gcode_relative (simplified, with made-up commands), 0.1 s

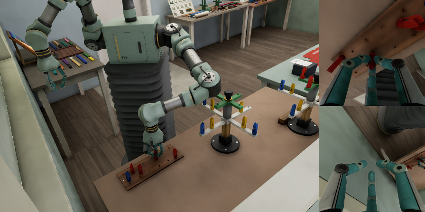R 369 -299 364, 0 0 -100, 37 93 0, 26, tips 0 -21 146, 18 10 146, -19 10 147. L 453 159 46, 0 0 -100, 60 -80 0, 9, tips 0 13 145, 11 -5 146, -11 -5 146. Base. Camera 1203 400 829, -81 -21 -55, -18 98 -10

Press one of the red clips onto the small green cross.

T1 G91 G1 X0.0 Y0.0 Z0.0 A0.0 B0.0 C0.0 S25.8
T2 G91 G1 X-0.7 Y2.1 Z9.7 A0.0 B0.0 C0.0 S0.0
